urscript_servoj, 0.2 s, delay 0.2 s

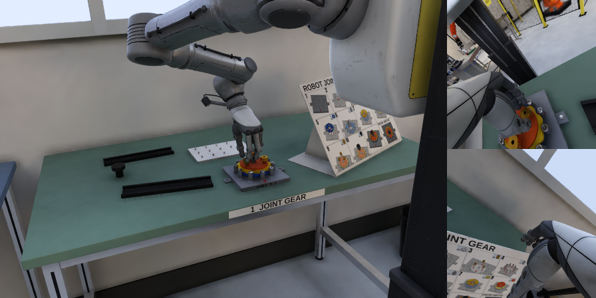R joints 46 89 -37 115 -108 66 -137, 560 -359 353, 0 0 -100, 100 0 0, 104, tips 9 -10 133, 25 112 135, 7 113 135, -11 113 131. L joints 67 43 -86 98 112 -79 -108, 490 152 79, 0 0 -100, 98 20 0, 26, tips 15 -29 134, 26 -72 135, 7 -72 135, -11 -43 71. Torso joints 881. Base. Camera -458 552 514, 88 -30 -37, -35 -94 -5
servoj([0.8101, 1.5476, -0.6448, 1.9990, -1.8782, 1.1519, -2.3975]) # right
rq_move(0) # right
set_thumb([0.009, -0.010, 0.133]) # right
set_index([0.025, 0.112, 0.135]) # right
set_middle([0.007, 0.113, 0.135]) # right
set_ring([-0.011, 0.113, 0.131]) # right
servoj([1.1697, 0.7577, -1.5026, 1.7147, 1.9461, -1.3726, -1.8816]) # left
rq_move(190) # left
set_thumb([0.015, -0.029, 0.134]) # left
set_index([0.026, -0.072, 0.135]) # left
set_middle([0.007, -0.072, 0.135]) # left
set_ring([-0.011, -0.043, 0.071]) # left
set_torso([0.881])
set_base([0.000, 0.000, 0.0000])

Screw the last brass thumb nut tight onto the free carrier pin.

servoj([1.1595, 0.7466, -1.5062, 1.6994, 1.9361, -1.3713, -1.8918]) # left
rq_move(214) # left
set_thumb([0.016, -0.034, 0.134]) # left
set_index([0.026, -0.065, 0.135]) # left
set_middle([0.007, -0.069, 0.135]) # left
set_base([0.000, 0.000, -0.0003])
